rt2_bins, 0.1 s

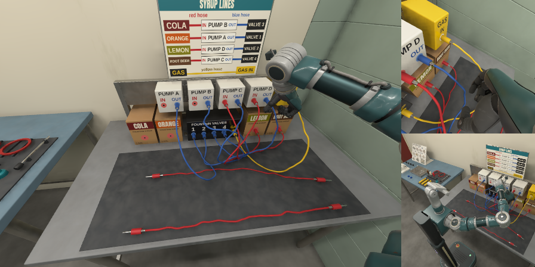R 575 -337 258, 24 17 -96, 4 -99 -16, 17, tips 17 25 106, 17 69 108, 6 44 74, -10 40 66, -22 39 60. Base. Head -6 41. Camera 136 -12 568, 75 -8 -66, -10 -99 0

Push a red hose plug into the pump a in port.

0 115 115 127 125 130 133 211 128 128 128 128 128 128 128 128 128 128 128 128 128 128 128 128 128 128 128 128
